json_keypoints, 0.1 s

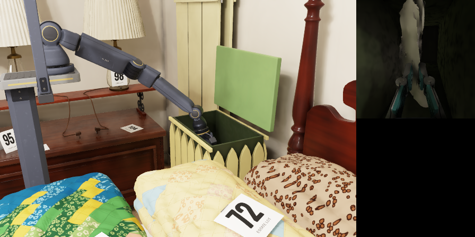R 639 -221 590, 18 -21 -96, -98 -1 -18, 11. Camera 55 -1269 1218, 37 87 -33, 92 -40 -2
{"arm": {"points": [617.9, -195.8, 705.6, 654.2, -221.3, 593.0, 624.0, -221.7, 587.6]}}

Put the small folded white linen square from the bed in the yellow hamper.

{"arm": {"points": [617.8, -195.8, 705.6, 673.9, -221.1, 596.7, 604.2, -222.1, 584.1]}}
